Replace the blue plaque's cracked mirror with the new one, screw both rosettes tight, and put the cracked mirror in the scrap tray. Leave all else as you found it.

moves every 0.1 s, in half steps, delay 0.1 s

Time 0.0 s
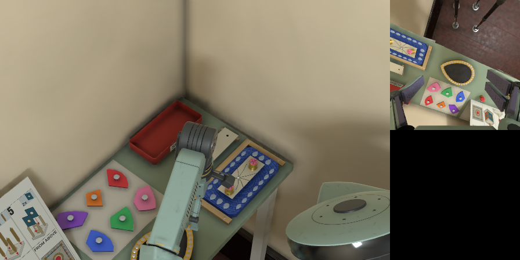C549 R505826472500600500472500404120e485802392

hold
B503503495
B512509483
B525517465
B536525450
B544530438
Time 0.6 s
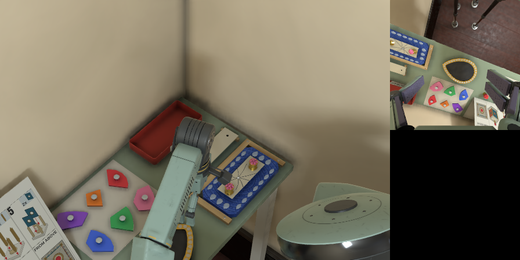C549 R503826476500600500466500406120e479802396

B548532434
B548532434
B543530440
B535525450
B525518463
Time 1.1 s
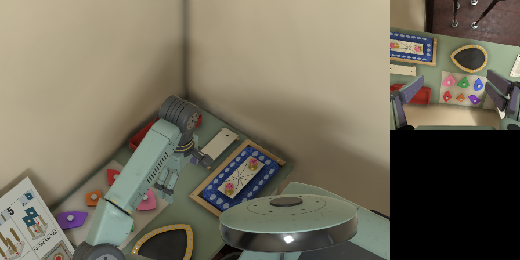C549 R494826491500600500446500416120e454802419

B513508482
hold
hold
hold
hold
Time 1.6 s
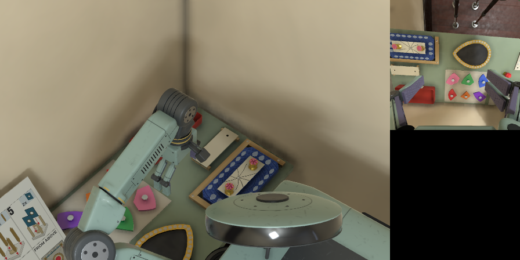C549 R494826495500600500442500419120e448802427

hold
R513512509500516500460
R529526522500536500460
R548546539500564500460
R563560549500584500460
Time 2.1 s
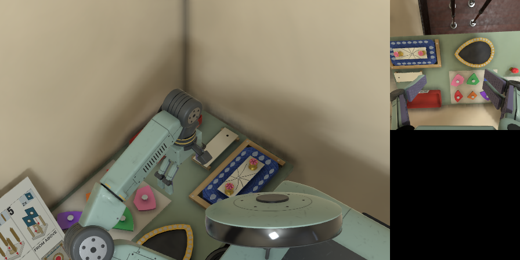C549 R497830498500600500429500430109e447804431

R572568555500594500460e497550613
R573570556500598500460e508552615
R577572558500600500460e519536601
R575574557501598498465e527528590
R572578555501594498500e528540588
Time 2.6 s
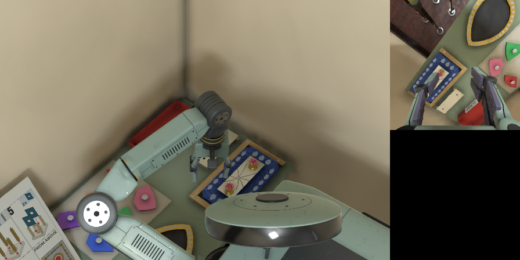C549 R516848512500600499400500508064e448815459

R566582549501586498500
R546580535503562499500
R529570522503538499500
R511544509503514499500
R502526504501504498500
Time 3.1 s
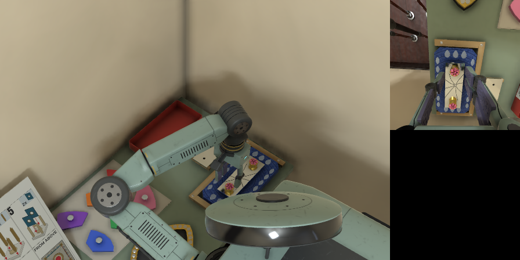C549 R529867522500600500421500561043e453827477

R497510501
R498506499
hold
R500502500
hold
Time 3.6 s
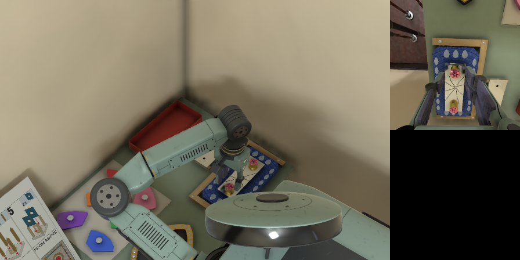C549 R529869522500600500421500561043e453829477

hold
R502512501
R502522501
R502530501
R500526500
R500518500
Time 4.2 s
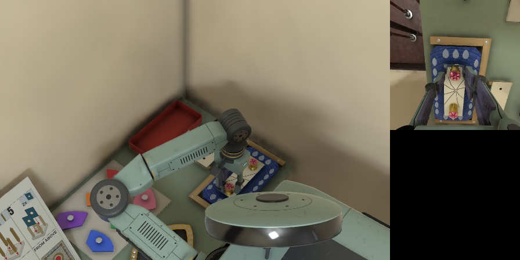C549 R529874522500600500421500561043e453831478

hold
hold
R500498500502500501471
hold
R500500500500500500500
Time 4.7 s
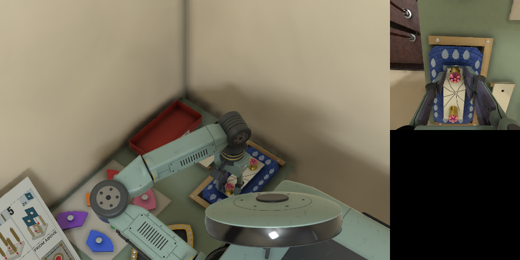C549 R529875522500600500421500561040e452832478

hold
hold
hold
hold
hold
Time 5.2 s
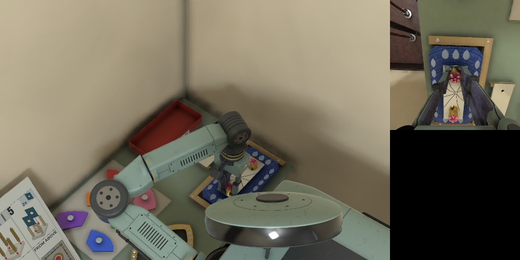C549 R529875522500600500421500561025e452832478

R500500500500454500500
R500500500500408500500
R500500500500382500500
R500500500500384500500
R500500500500384500500
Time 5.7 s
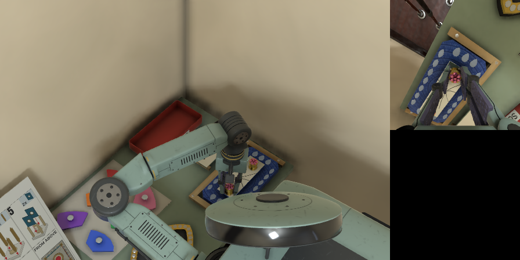C549 R529875522500600500400500503025e452827476

R500500500500382500500
R500500500500382500500e503472488
R500500500500384500500e503484492
R500500500500384500500e500502500
R500500500500382500500e499504502
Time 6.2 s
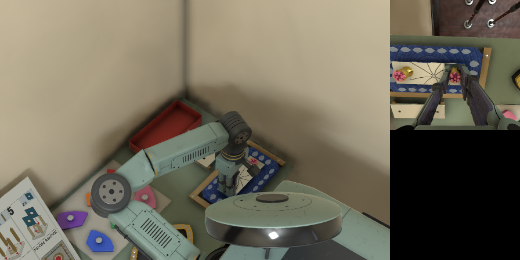C549 R529875522500600500448500415025e454818472

R500500500500384500500e498508503
R500500500500380500500e498498499
R500500500500384500500e499504502
R500500500500382500500e499496497
R500500500500384500500e498502499
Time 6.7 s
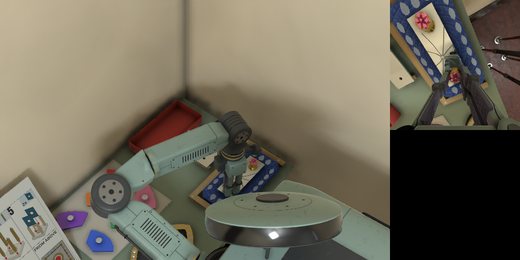C549 R529875522500600500547500412025e454819473

R500500500500382500500e499496497
R500500500500382500500e499504502
R500500500500382500500e501496498
R500500500500384500500e500502500
R500500500500382500500e501494498
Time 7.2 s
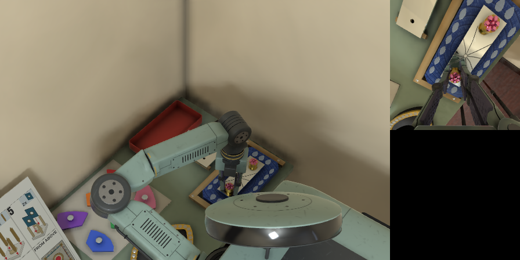C549 R529875522500600500600500496025e454819472

R500500500500380500500e499504502
R500500500500384500500e498510503
R500500500500384500500e501504503
R500500500500382500500e502500501
R500500500500382500500e501496498
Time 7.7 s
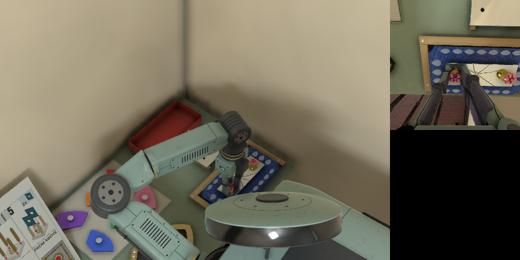C549 R529875522500600500553500585025e453819473

R500500500500390500500
R500500500500428500500
R500500500500470500500
hold
hold
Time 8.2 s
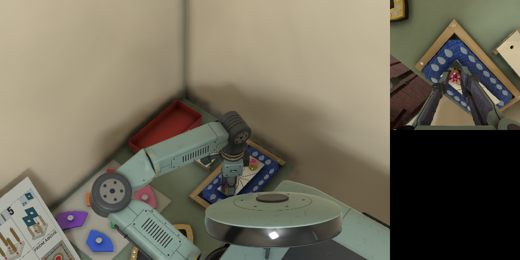C549 R529875522500600500492500600025e454816471

R500500500500504500510
R500500500500516500500e498512506
R500500500500552500500
R500500500500592500500
R500500500500614500500e494548520
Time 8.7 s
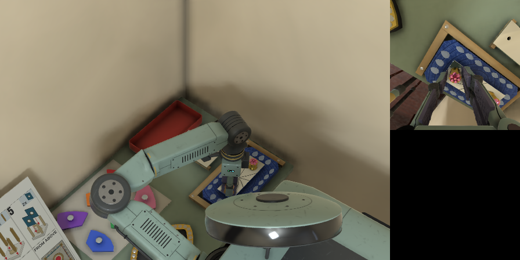C549 R529875522500600500517500598035e453818472

R500500500502614501500
R502500501502616501500
R500500500499618502500e499524512
R500500500499620502500e499510504
R500500500500616500500e501508503
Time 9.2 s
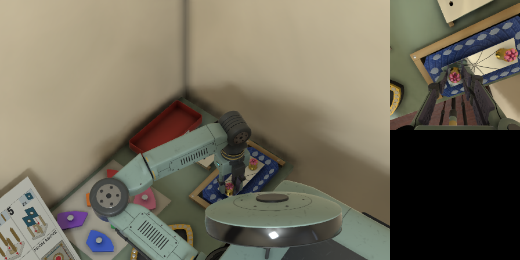C549 R529875522500600500594500535035e452828476

R500500500500616500500e500500500
R500500500500616500500e500500500
R500500500500616500500e499492497
R500502500500618500500
R499500502500620500500e501494498
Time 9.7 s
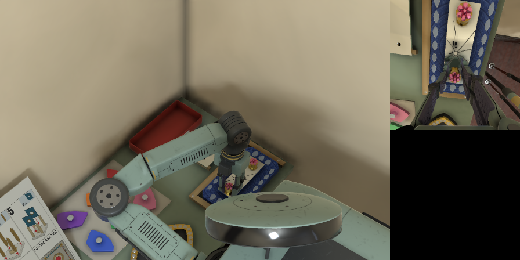C549 R529875522500600500578500438035e452829476

R500500500500618500500
R500498500500618500500e499496497
R502502501500616500500e500500500
R499500502500616500500e498500499
R500500500500614500500e500500500
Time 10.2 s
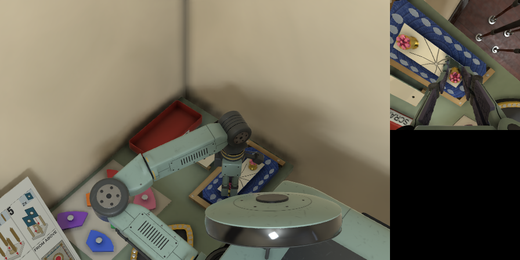C549 R529875522500600500485500401035e453829476

R500500500500614500500e500500500
R501500498500616500500e501492498
R500500500500618500500
R500500500500616500500e501494498
R500502500500616500500
